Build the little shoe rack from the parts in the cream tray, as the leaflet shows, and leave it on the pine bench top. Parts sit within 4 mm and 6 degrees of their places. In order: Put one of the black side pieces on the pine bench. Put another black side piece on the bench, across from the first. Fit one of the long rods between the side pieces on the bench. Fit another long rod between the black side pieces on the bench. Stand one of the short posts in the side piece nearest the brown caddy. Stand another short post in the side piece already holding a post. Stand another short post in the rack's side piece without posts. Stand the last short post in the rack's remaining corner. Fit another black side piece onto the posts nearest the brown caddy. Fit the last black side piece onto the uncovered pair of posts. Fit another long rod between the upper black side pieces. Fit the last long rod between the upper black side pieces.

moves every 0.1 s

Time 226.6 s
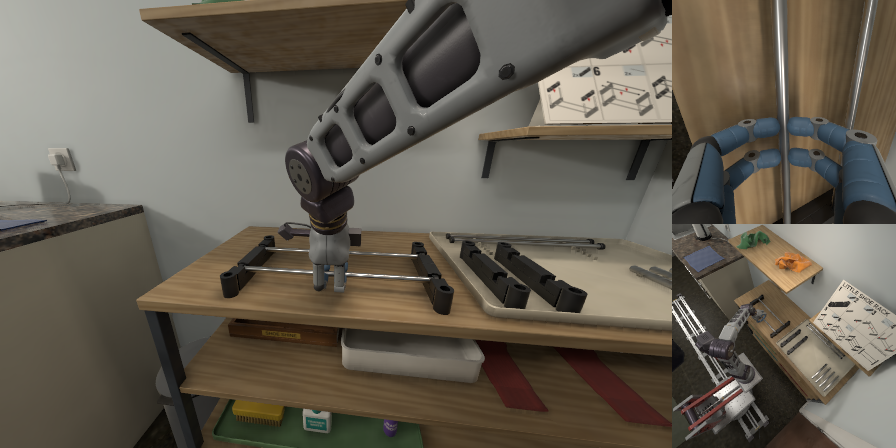C518 R499564350504591542510458590006t518489629i518511630m482511630r482489629e544481247 E507518

hold
R500499500
hold
Rt500502499i500495498m500495498r500505498
R500501500t500501500i500499500m500499500r500501500
Rt500499500i500501500m500501500r500499500
hold
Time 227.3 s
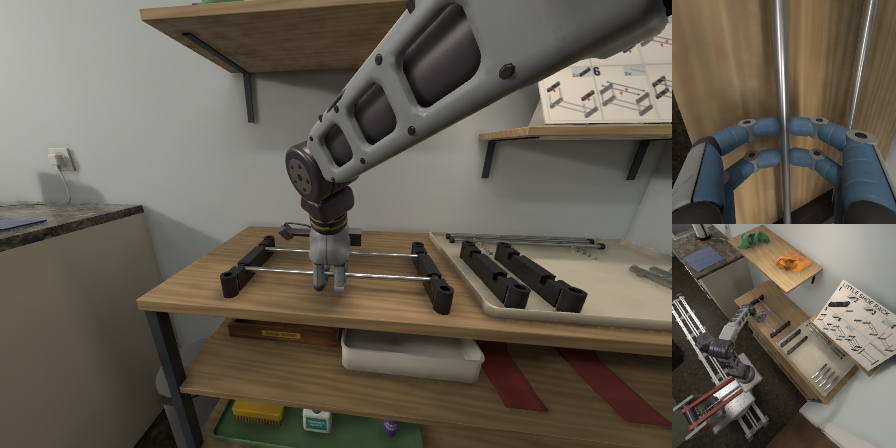C518 R499563350504591542510458590007t518488630i518512630m482512630r482488629e544481247 E507518

Rt500498500i500501500m500501500r500498500
Ri500502500m500502500r500498500
R500496498t500495500i500505500m500505500r500495500
R499487494t500495500i500506500m500506500
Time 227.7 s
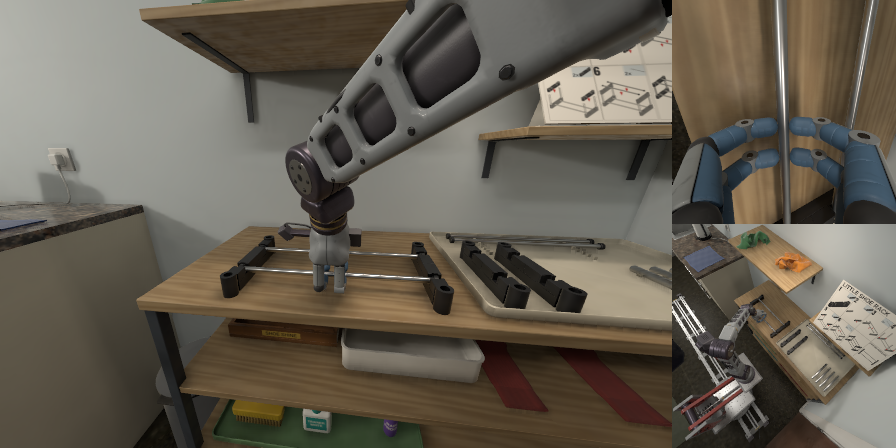C518 R499563350504591542510458590012t518486630i518514630m482514630r482486629e544481247 E507518

R505479492500502500500t500496501r500496501
R518479494500505501500
R534482497500509502500
R547488501501512503500
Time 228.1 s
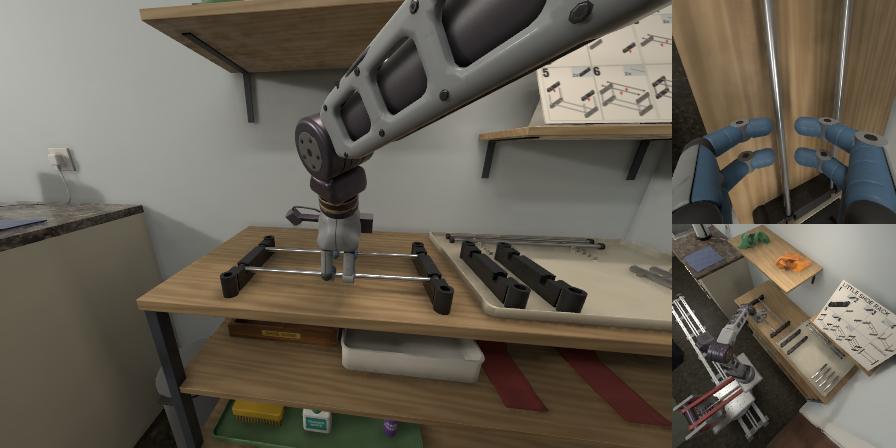C518 R506556347505591542516458589021t518482631i518519630m482519630r482482630e548480242 E507518

R555492504501514503500
R558495506501515503500
R558495506500515503500
R558495505500515503500
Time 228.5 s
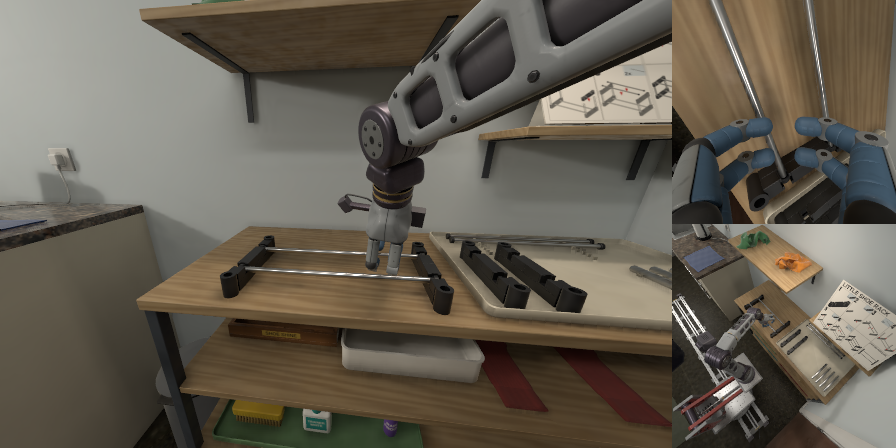C518 R528553349509591541536459584021t518482631i518519630m482519630r482482630e551480236 E507518

R558494505501514503500
R558494505501515503500
R558494505501515503500
R557495506500515503500
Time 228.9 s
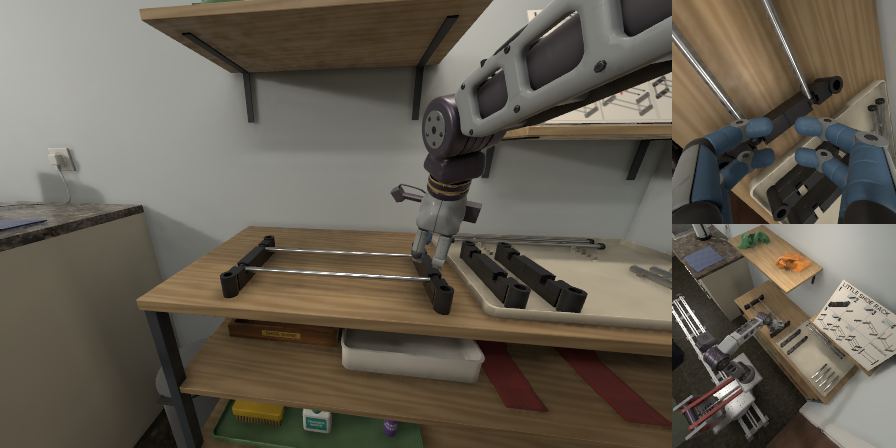C518 R551551352512591540554460574021t518482631i518519630m482519630r482482630e551480235 E507518

R558495505501515503500
R558496505501515503500
R558495503501515503500
R558497502500515502500
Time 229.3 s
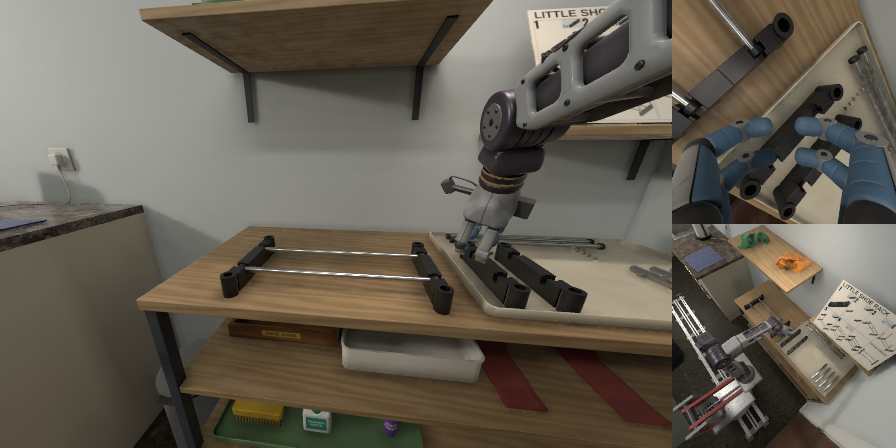C518 R574549354515591537570463561021t518482631i518519630m482519630r482482630e551480239 E507518

R558499499500515502500
R558501497501515503500
R558502495501515503500
R557503493501515503500
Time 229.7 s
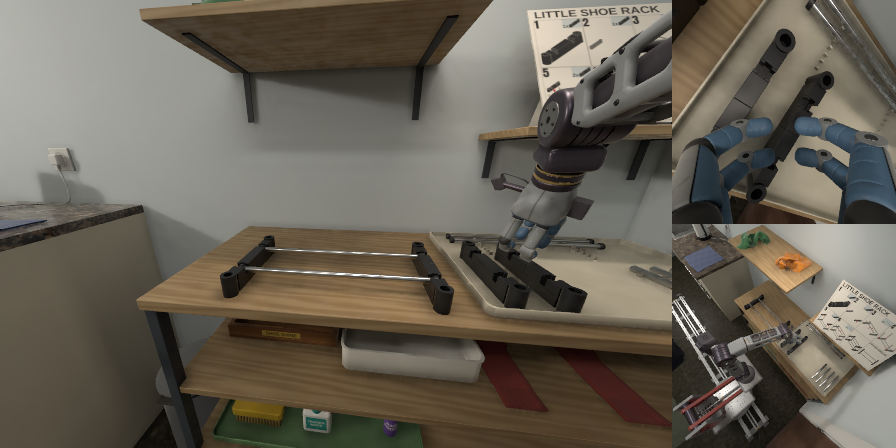C518 R598549353518592534583467545021t518482631i518519630m482519630r482482630e553481245 E507518

R557504492500514503500
R557504491500514503500
R558505491500515503500
R557504491501515503500
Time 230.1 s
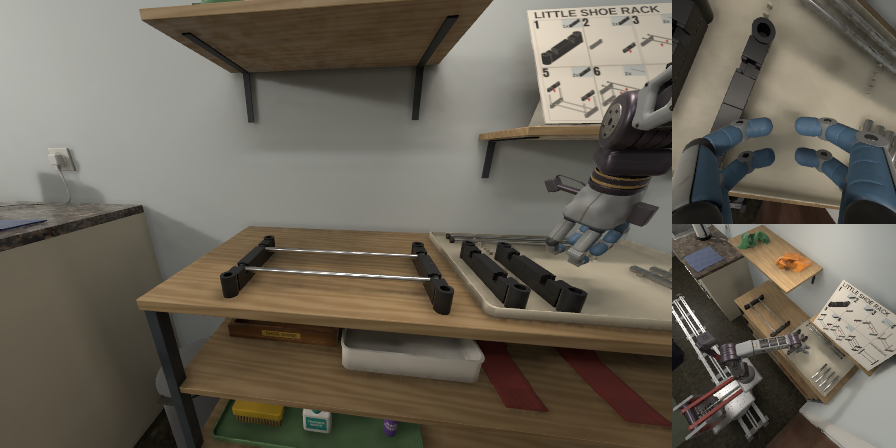C518 R621550350520593531592471528021t518482631i518519630m482519630r482482630e560482252 E507518

R557505492501515503500
R557504492501515502500
R557505492500515502500
R557505491500515503500
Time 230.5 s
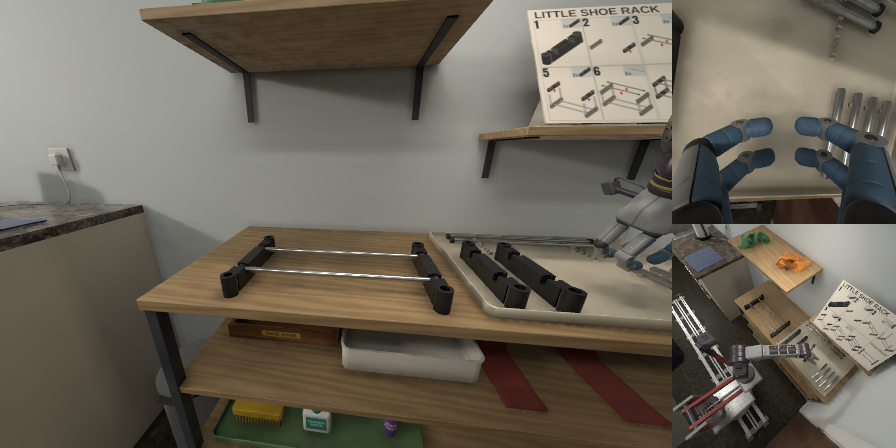C518 R644552347522594527596475508021t518482631i518519630m482519630r482482630e569484259 E507518

R555507492499514503500
R550509495497513503500
R540513500493511502500
R526516504491508501500
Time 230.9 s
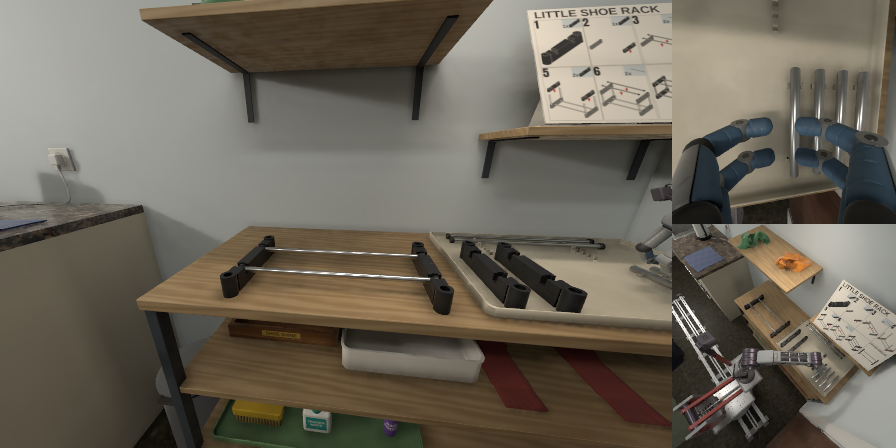C518 R664555345522596519598480491021t518482631i518519630m482519630r482482630e583490268 E507518

R513516507490505501500
R506514507490503501500
R503510505492502500500
R501505503
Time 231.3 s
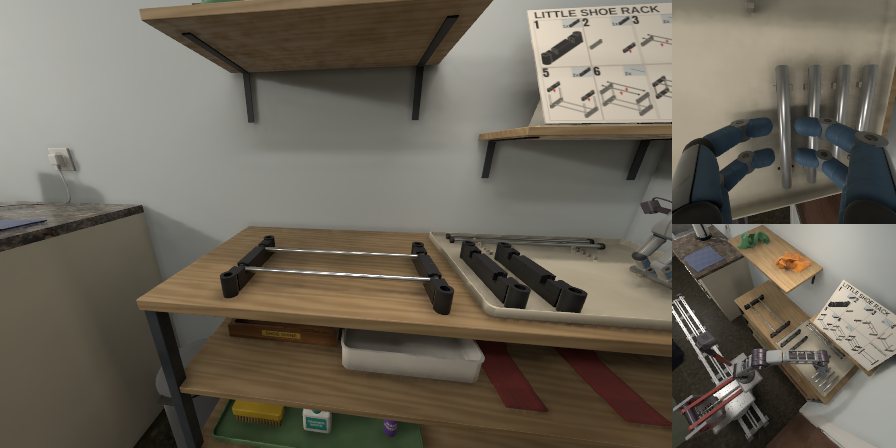C518 R668561347521598505597479489021t518482631i518519630m482519630r482482630e589496277 E507518

hold
hold
hold
R501503501498500501500
R502506502496500502500
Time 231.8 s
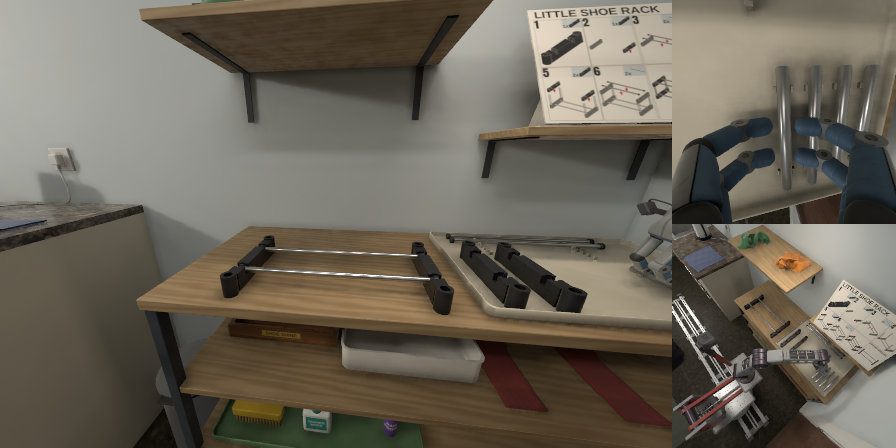C518 R668561347522598504597479489021t518482631i518519630m482519630r482482630e590496277 E507518

R503510502495500502500
R503511501496501502500
R502513501
R502511500
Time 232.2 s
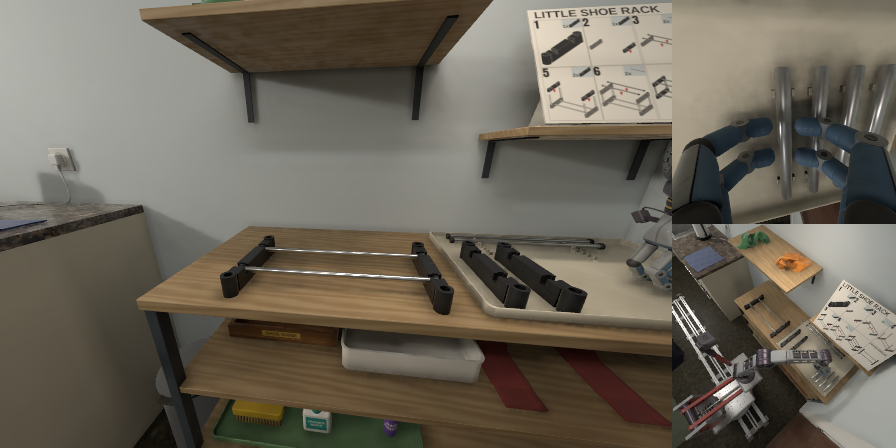C518 R669566348519598498598481489021t518482631i518519630m482519630r482482630e593499281 E507518

R501507500
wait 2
R500500500
hold
Rt500504500i500497500m500497500r500503500
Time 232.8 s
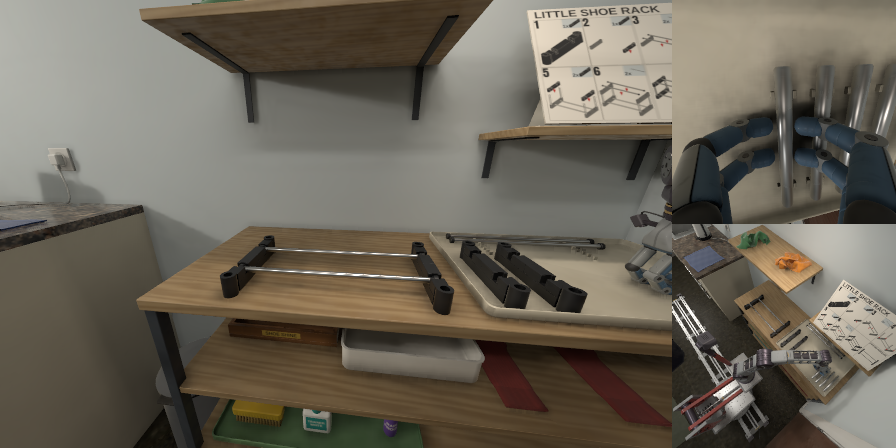C518 R669568348519598498598481489021t518482630i518519630m482519630r482482630e593500281 E507518

Rt500506500i500496500m500496500r500504500
Ri500496500m500496500r500504500
Rt500503500i500496500m500496500r500504500
Rt500499499i500499499m500499499r500501499
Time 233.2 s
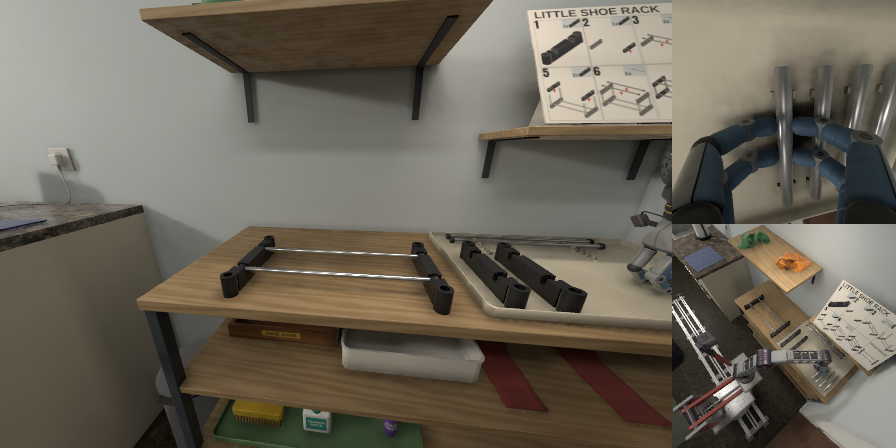C518 R669567348519598498598481489012t518487631i518515631m482515631r482487630e593500281 E507518

Rt500502497i500495497m500495497r500505497
Rt500505496i500491495m500491495r500508495
Rt500506497i500490495m500490495r500509496
R500495500501499501500
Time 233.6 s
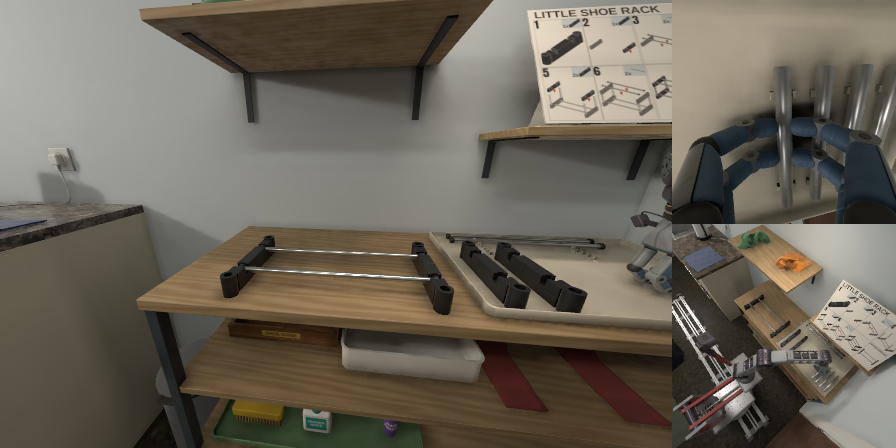C518 R669568348519598498598481489010t518488629i518514629m482514629r482488629e593500281 E507518

R500488500503497503500
R496479500505494504500
R488474501508492506500
R474473505509492507500
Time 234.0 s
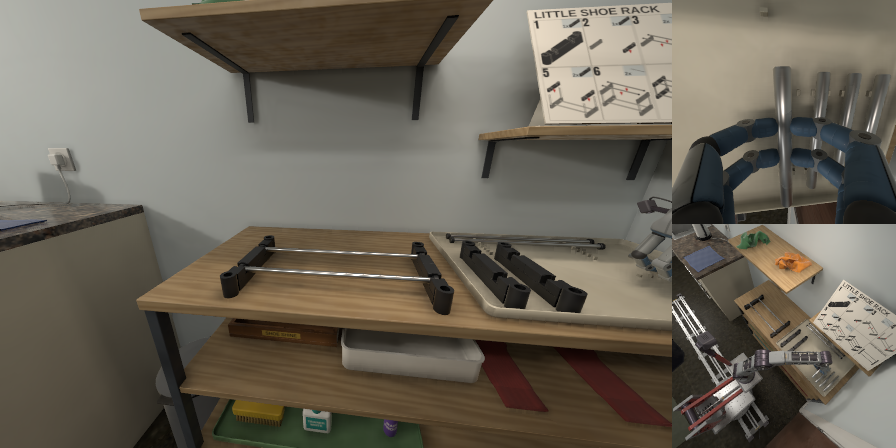C518 R666559348512599508599488496010t518488629i518514629m482514629r482488629e592498278 E507518

R460478508510492508500
R449482511510491508500
R446483511510491508500
R446483511509491508500
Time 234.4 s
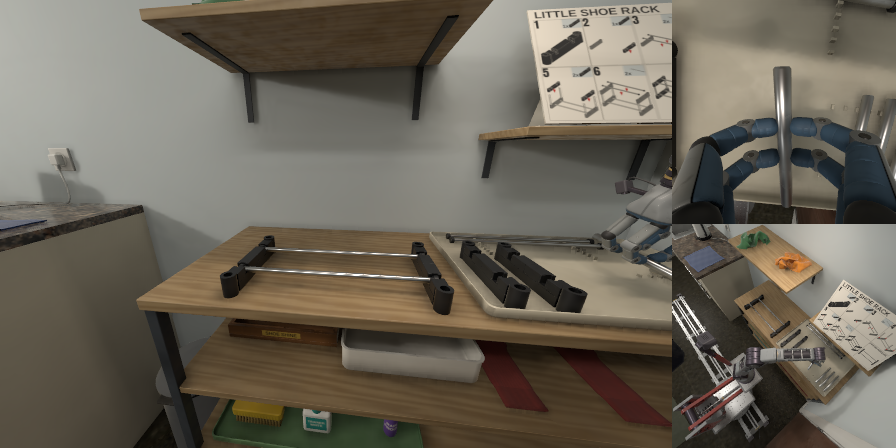C518 R645552353500598522600499507010t518488629i518514629m482514629r482488629e583491272 E507518

R446483511509492508500
R446483511509492508500
R446483512510491508500
R446483512510491509500
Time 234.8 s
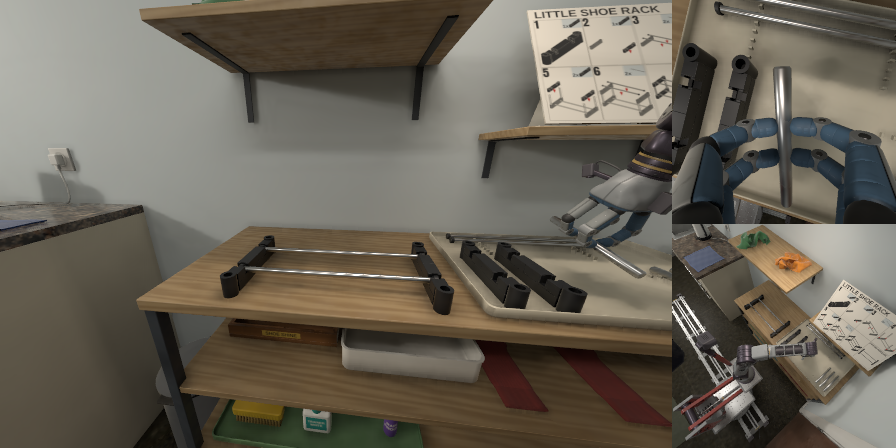C518 R623545357486593533598507520010t518488629i518514629m482514629r482488629e574487265 E507518

R446483511510491509500
R446484511509491508500
R446484511509491508500
R446484512509491508500
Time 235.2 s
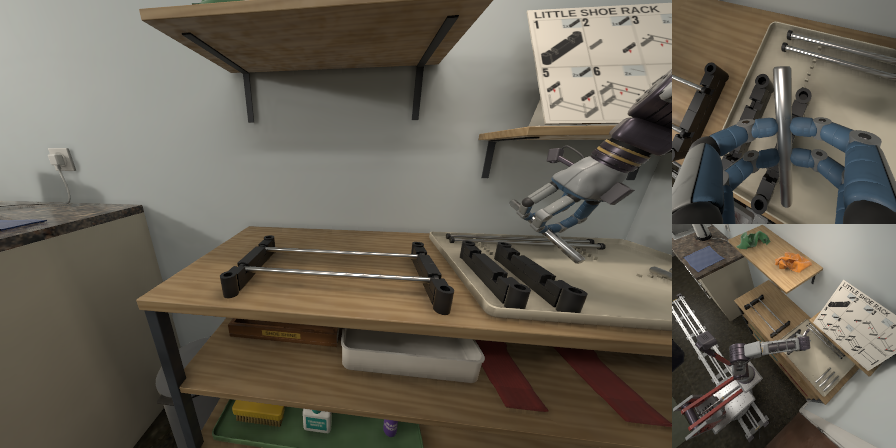C518 R604539361474587541594514531010t518488629i518514629m482514629r482488629e566484259 E507518

R447484512510492508500
R447483512510492508500
R446484512510491509500
R446484512509491508500
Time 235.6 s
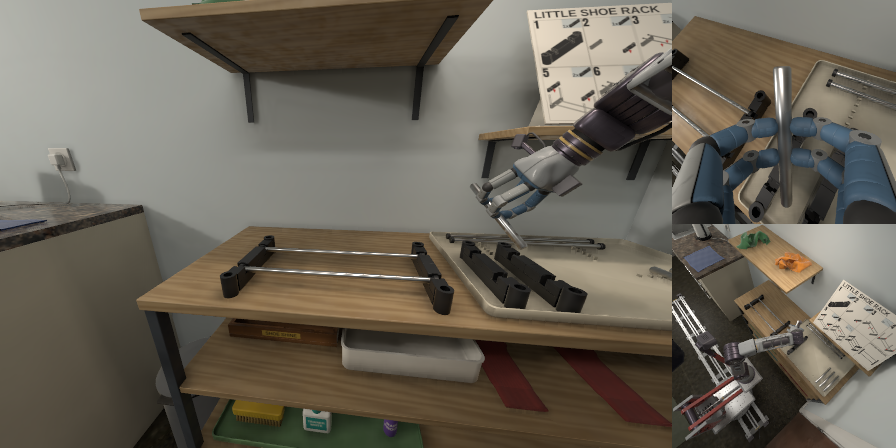C518 R579532366457576549587519546010t518488629i518514629m482514629r482488629e561482255 E507518

R446485512509491508500
R445486512510491508500
R445489512510491508500
R445491512510491508500
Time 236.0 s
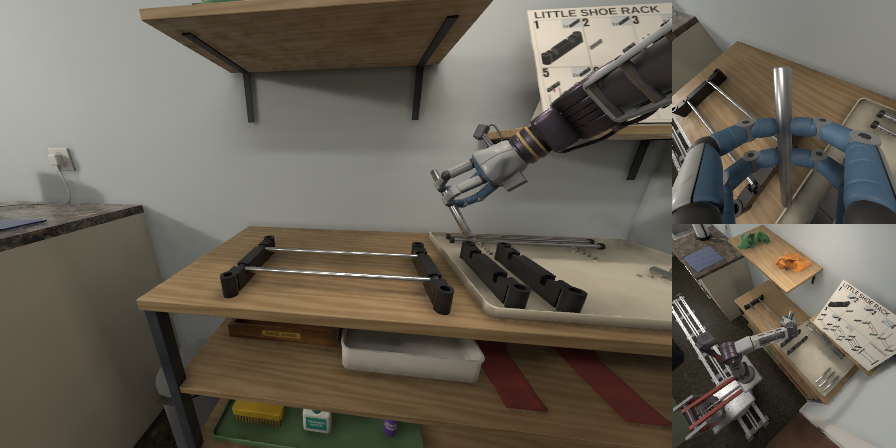C518 R559527370445566551579521557010t518488629i518514629m482514629r482488629e557482252 E507518

R445492512509492508500
R444495512509492508500
R443496512509492508500
R443499513510491508500
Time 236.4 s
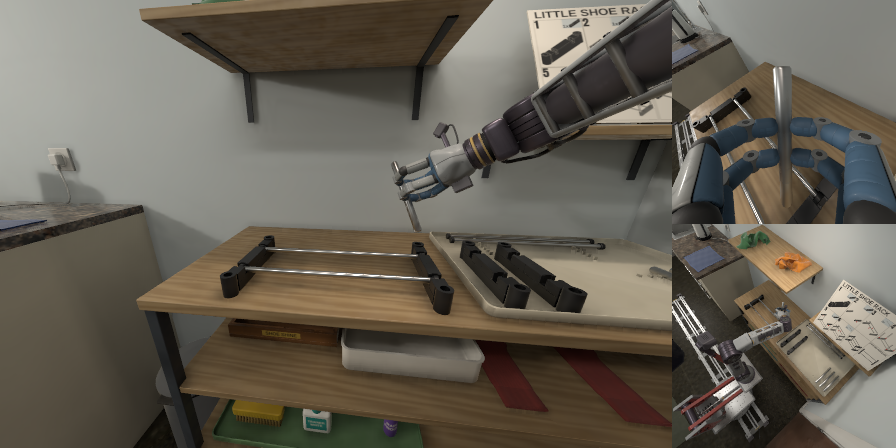C518 R533523375432551552569521570010t518488629i518514629m482514629r482488629e555481252 E507518

R443501513510491508500
R444503513509492508500
R444503512509492507500
R443504512509492507500
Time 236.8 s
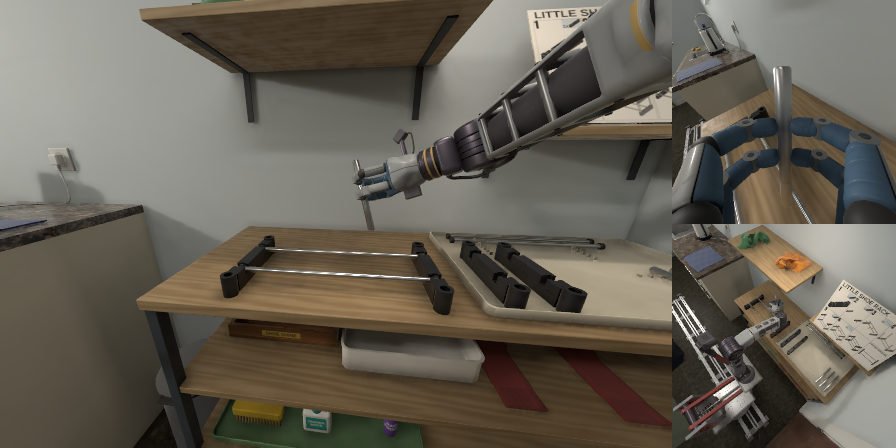C518 R510524380421538549558518580010t518488629i518514629m482514629r482488629e553482257 E507518

R443504513509492507500
R443505513509492508500
R443504513509492508500
R443504512509492508500t500504498r500509495
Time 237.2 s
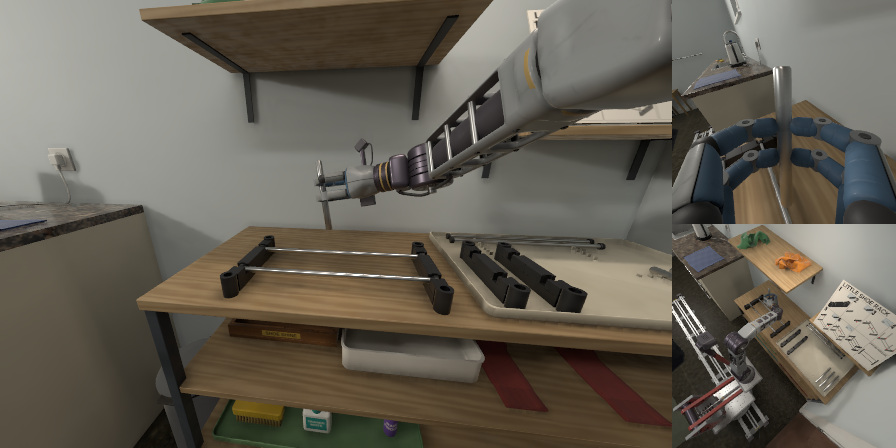C518 R487525385413523543547513587010t518488629i518514629m482514629r482488629e549485267 E507518

R443504513509492507500
R445503512509492507500
R448504512508492507500
R454504510508493506500
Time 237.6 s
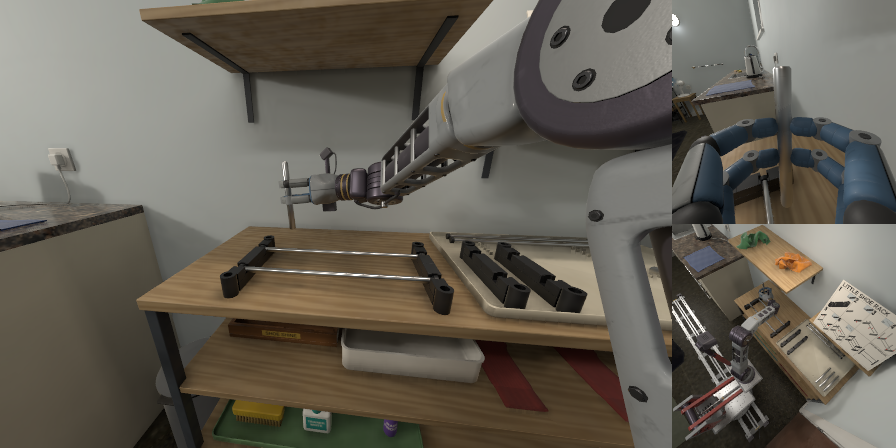C518 R467525389408512536537507593010t518488630i518514629m482514629r482488629e542489279 E507518

R460507510507494506500
R467507508506495505500
R473509508505495505500
R482506505504496504500
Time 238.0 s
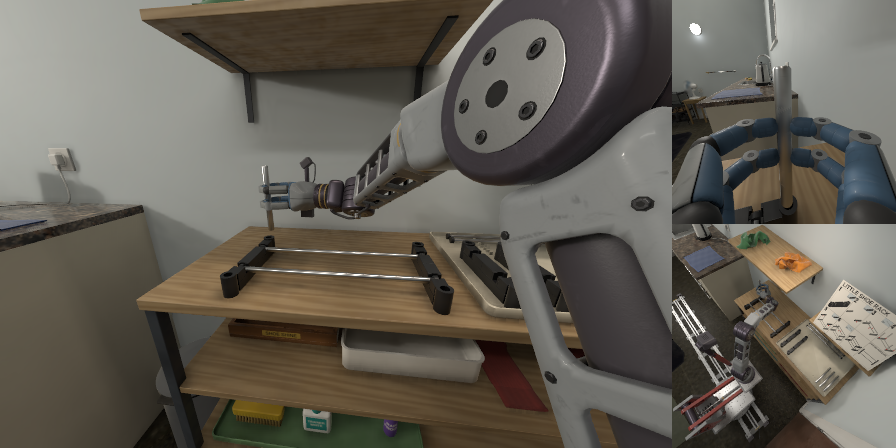C518 R452528392404501529529501596010t518488630i518514629m482514629r482488629e536495289 E507518

R492505503502498502500
hold
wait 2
R500500500
R500502500
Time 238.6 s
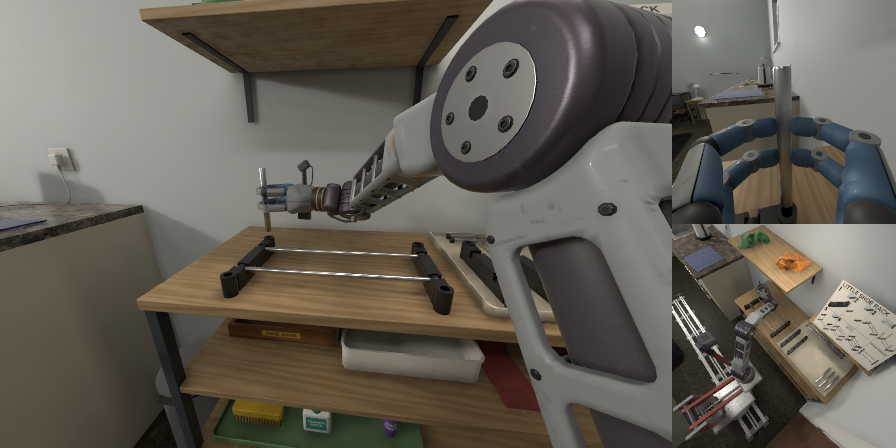C518 R451529393404500528528500596010t518488630i518514629m482514629r482488629e535496291 E507518

R500505500
R500506500
R500506500
R500505500499500501500
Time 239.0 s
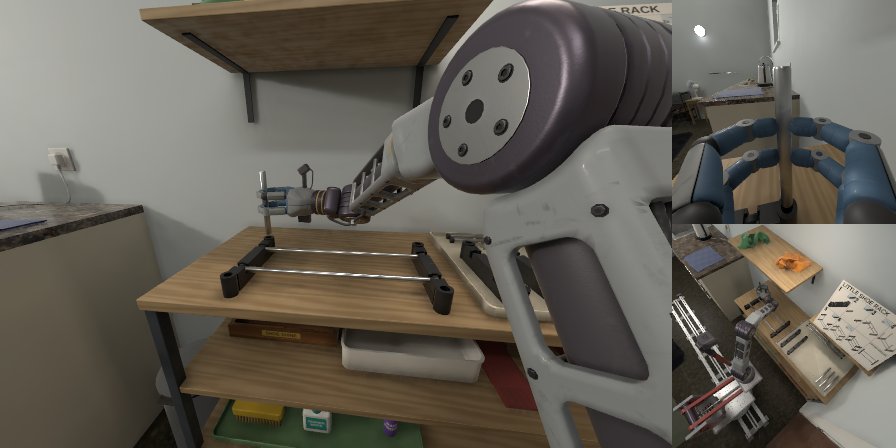C518 R451531393404500528528500596010t518488630i518514629m482514629r482488629e535497292 E507518

R500506500
R500506500500500500500
R500506500
R500506500
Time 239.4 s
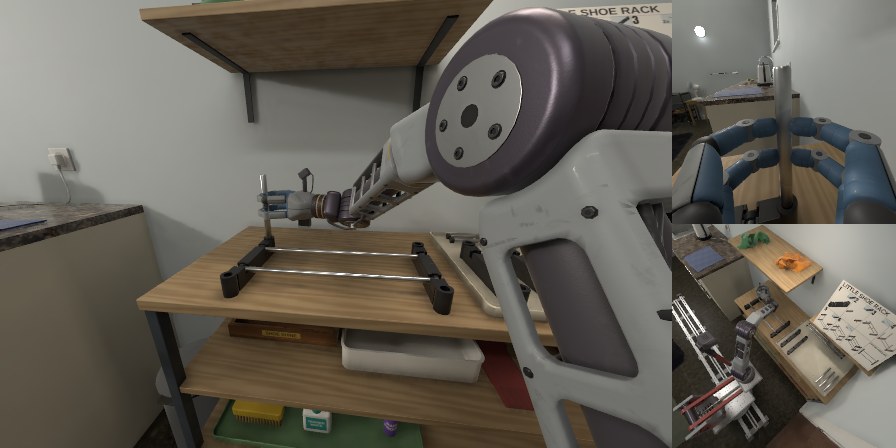C518 R451533393404500528528501596010t518488630i518514629m482514629r482488629e535497292 E507518

R500506500
R500507500
R500506500
R500506500
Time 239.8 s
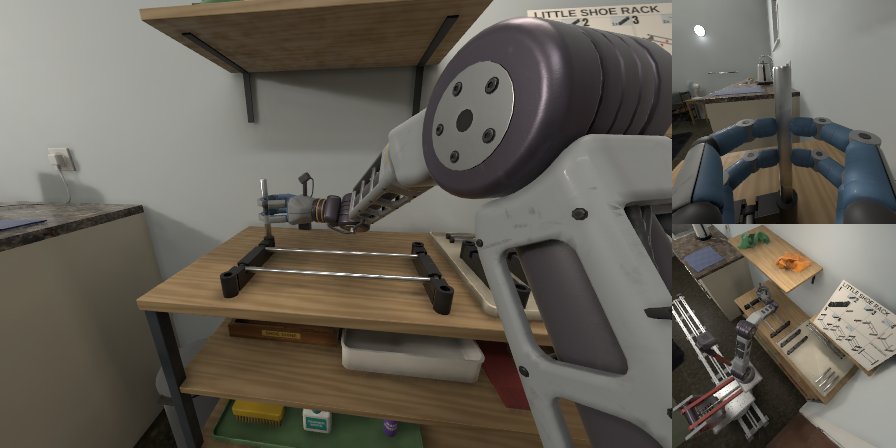C518 R451536393404500528528501596010t518488630i518514629m482514629r482488629e535498293 E507518

R500506500
R500506500
R500506500
R500506500
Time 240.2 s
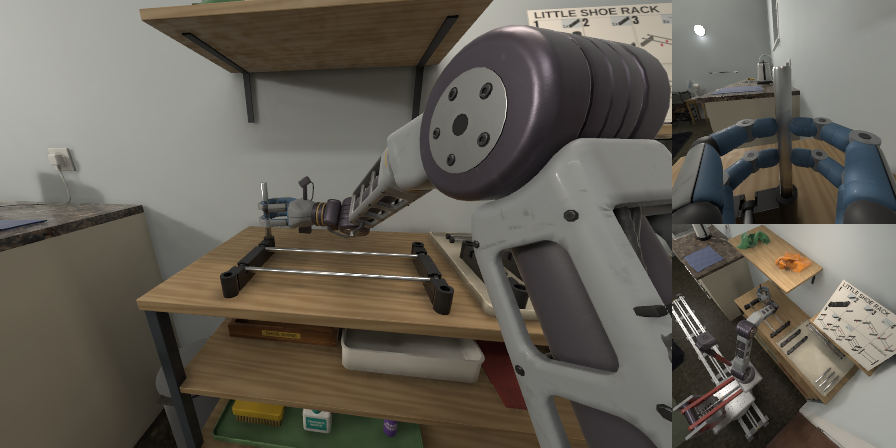C518 R451538393404499528528501596010t518487630i518514629m482514629r482488629e534498294 E507518

R500506500
R500500500
hold
hold
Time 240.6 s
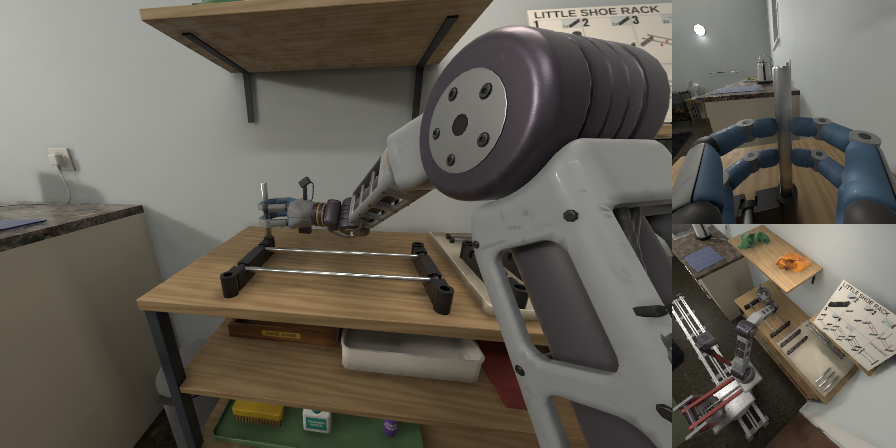C518 R451538393404500528528501596010t518487630i518514629m482514629r482488629e534498294 E507518

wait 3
Rt500503499i500495498m500495498r500506497
R500501500t500501500i500499500m500499500r500501500
Rt500499500i500501500m500501500r500499500
hold
Rt500498500i500501500m500501500r500499500
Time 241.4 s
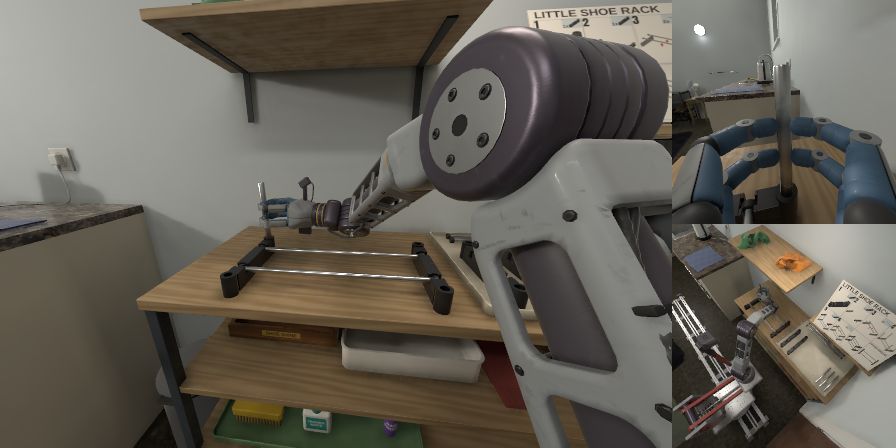C518 R451539393404500528528501596011t518487630i518514629m482514629r482487630e534498294 E507518

Rt500498500i500502500m500502500r500498500
Rt500494500i500506500m500506500r500494500
R501500500i500505501m500505501r500494501
R509499497t500496501i500504501r500495501
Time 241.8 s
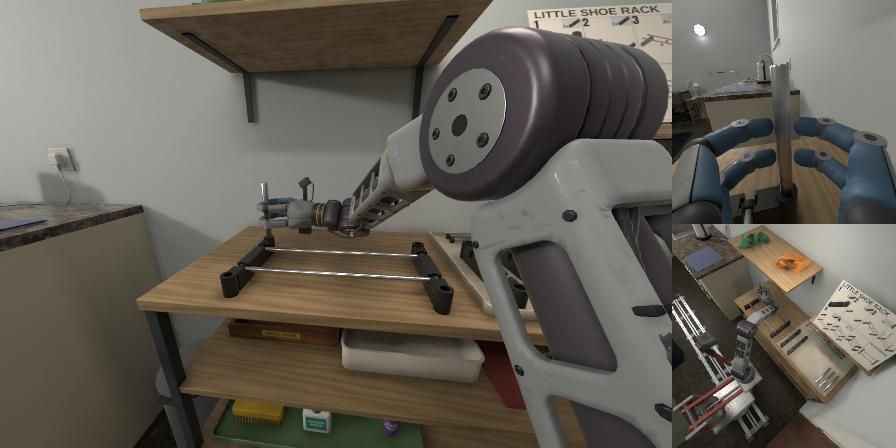C518 R451539393404500528528501596021t518482630i518518630m482519630r482482630e534498294 E507518

R520499494t500498501
R532498491498502499500
R540498490496504497500r500499500
R548495487495506495500
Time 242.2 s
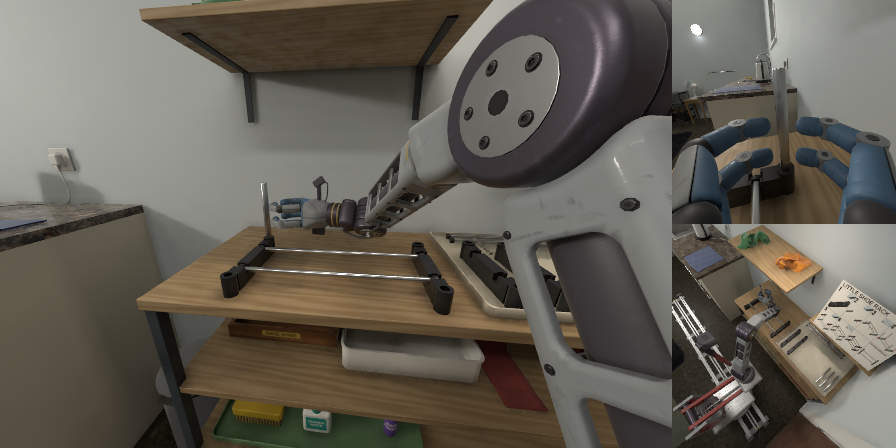C518 R462538390405502530531503595024t518480631i518520630m482520630r482480630e540495289 E507518

R553495487493508494500
R556494486492509493500
R556495486492510492500
R556495486492510492500
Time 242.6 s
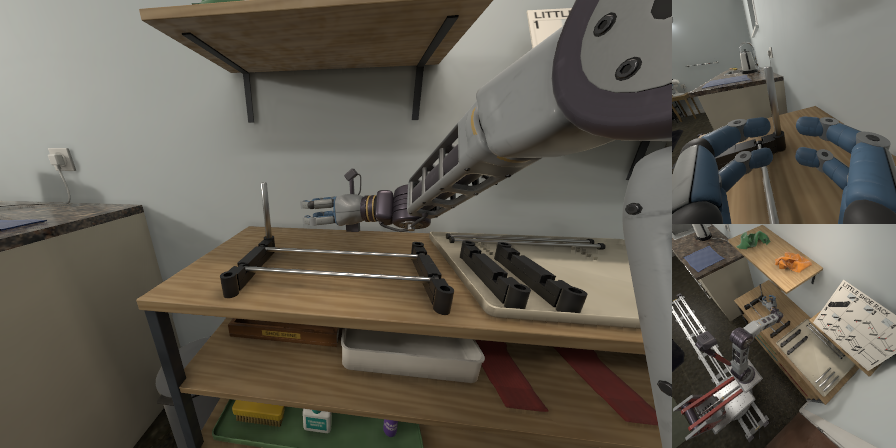C518 R484537385410514541542509590024t518480631i518520630m482520630r482480631e548487275 E507518

R556495487491510493500
R556495487491510493500
R555495487492509492500
R555494487492509492500
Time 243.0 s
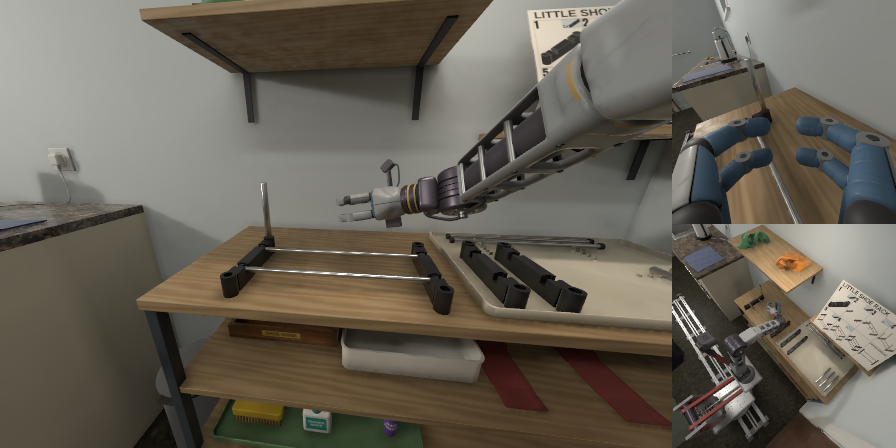C518 R504535380417526549554513583024t518480631i518520630m482520630r482480631e552483262 E507518

R555495487492510493500
R555495486492510493500
R555495487492510492500
R556495487491510492500
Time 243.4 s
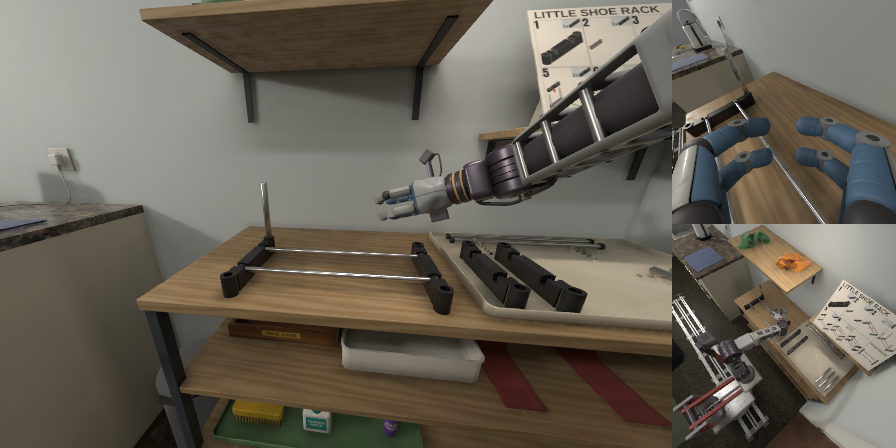C518 R530534375429541557567516572024t518480631i518520630m482520630r482480631e554481252 E507518

R556495487491510493500
R556497487492510493500
R555499487492509492500
R555501487492509492500
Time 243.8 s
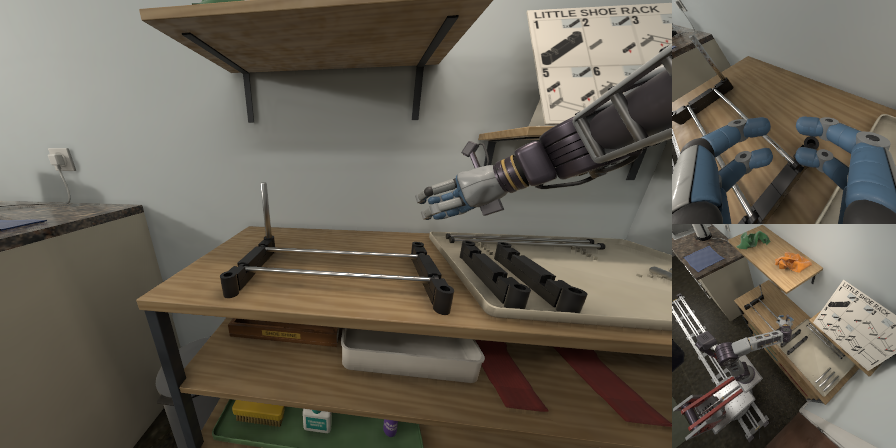C518 R552533370442554560578516561024t518480631i518520630m482520630r482480631e555481247 E507518

R555503487491510493500
R554505487492510493500
R554508488492510492500
R554509488492510492500
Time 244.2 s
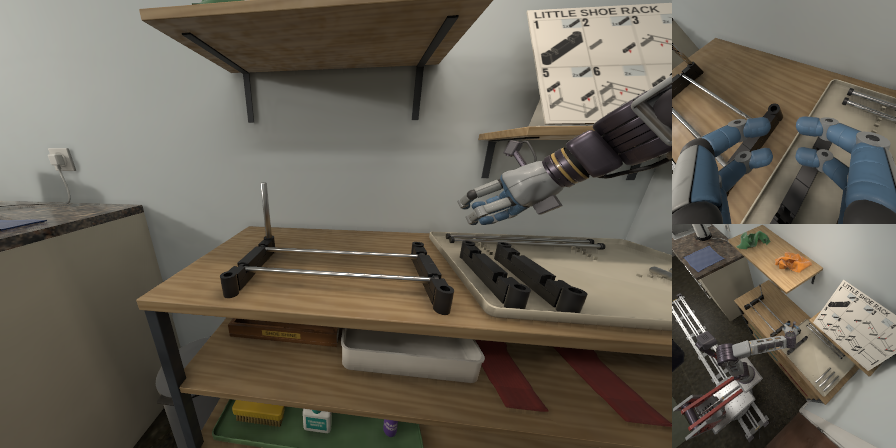C518 R575535365456566561587514548024t518480631i518520630m482520630r482480631e556481247 E507518

R554509487491510493500
R554509487491510493500
R554509488492510492500
R554509488492510492500
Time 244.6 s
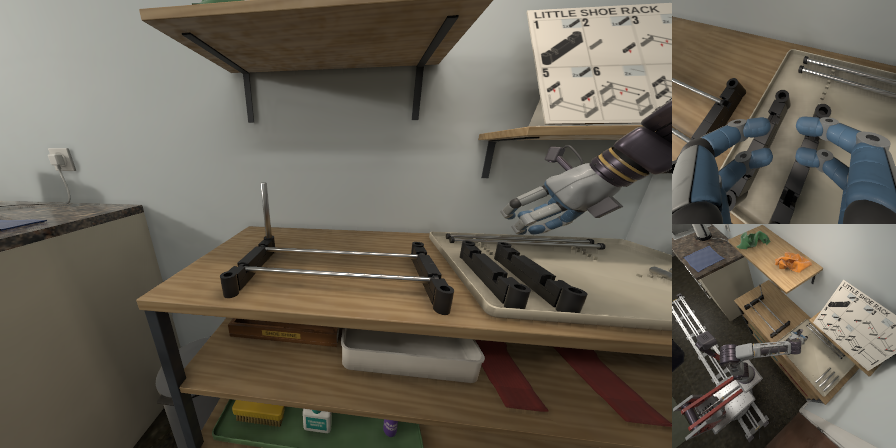C518 R594539361469576558593511536024t518480631i518520630m482520630r482480631e560481250 E507518

R554510488492509492500
R555509488492509493500
R555510488492510493500
R554510487491510492500
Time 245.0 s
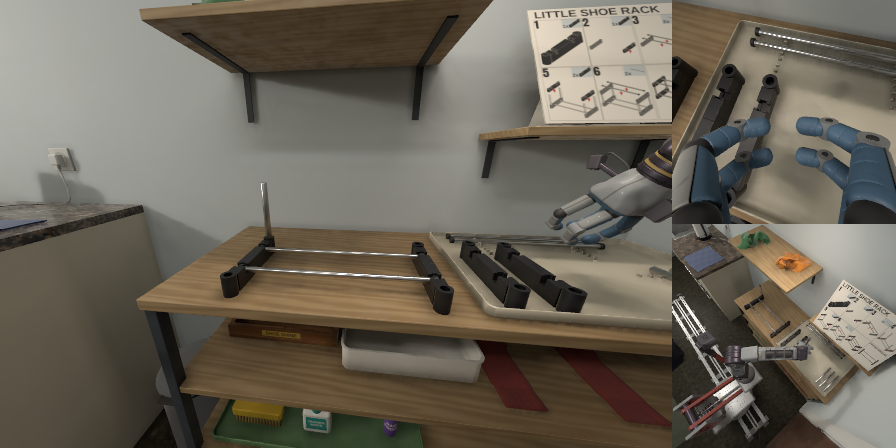C518 R617542356484584552597505523024t518480631i518520630m482520630r482480631e566483254 E507518

R553510487491510492500
R554509488492510492500
R554509488492510492500
R554510488492510492500
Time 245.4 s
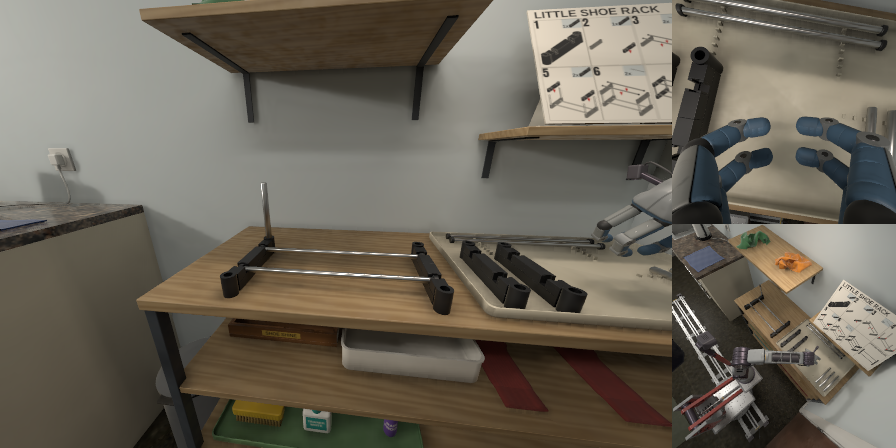C518 R642547350502591542600495507024t518480631i518520630m482520630r482480631e574485259 E507518

R554510488492510493500
R554510489492510493500
R553511489491509493500
R548513492490509493500
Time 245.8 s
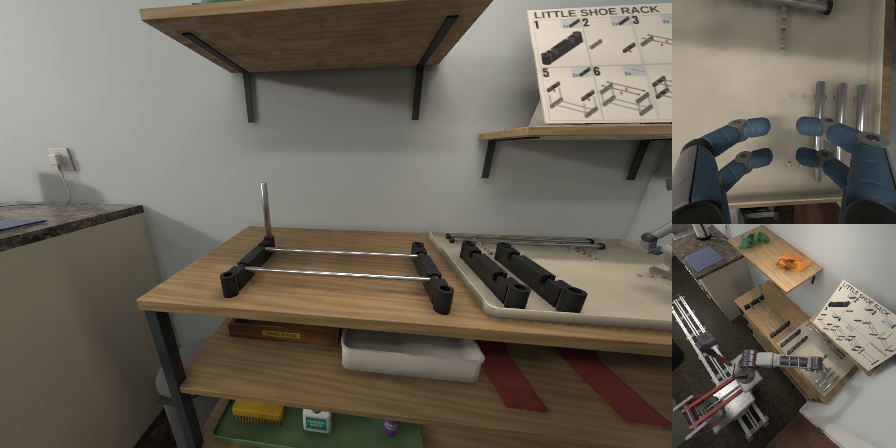C518 R664551346515594530599486495024t518480631i518520630m482520630r482480631e584490266 E507518

R540516496488508495500
R526517502487506497500
R515517506488504499500
R507515507490503500500
